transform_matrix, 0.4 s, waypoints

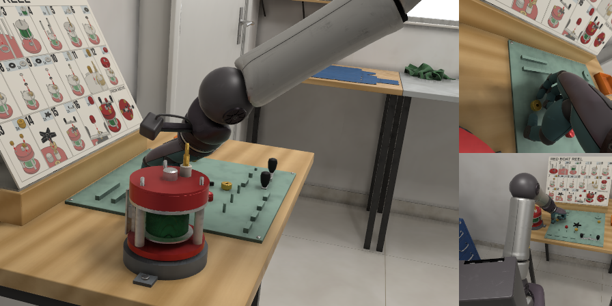R 606 -223 -4, 0 0 -100, 61 -80 0, 17, tips 17 24 106, 17 70 107, 6 44 74, -10 40 66, -21 39 60. Base. Camera 588 554 339, -10 -95 -29, -99 8 8
matrix: 0.796 0.605 -0.001 0.606 0.605 -0.796 0.000 -0.223 -0.001 0.000 -1.000 -0.004; gripper: 0.017; thumb: 0.017 0.024 0.106; index: 0.017 0.070 0.107; middle: 0.006 0.044 0.074; ring: -0.010 0.040 0.066; little: -0.021 0.039 0.060
base: 0.000 0.000 0.000

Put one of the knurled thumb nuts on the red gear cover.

matrix: 0.796 0.605 -0.001 0.606 0.605 -0.796 -0.001 -0.223 -0.001 0.000 -1.000 -0.003; gripper: 0.008; thumb: 0.018 0.029 0.106; index: 0.018 0.061 0.107; ring: -0.010 0.041 0.066; little: -0.022 0.039 0.060
